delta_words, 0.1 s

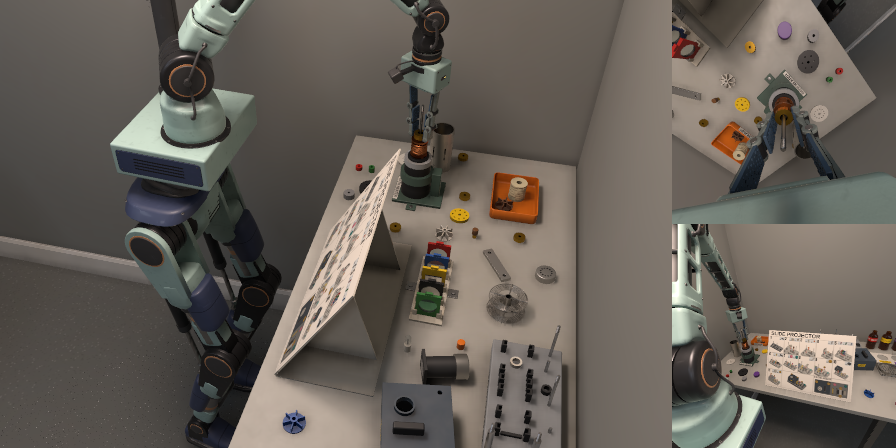R 194 921 1366, 1 100 0, -73 1 68, 28. Base. Camera 1109, 0 66 75, 100 0 0

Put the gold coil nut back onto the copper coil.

R left 1 down 3 away 1 tipaway 0 close 28 B500500500
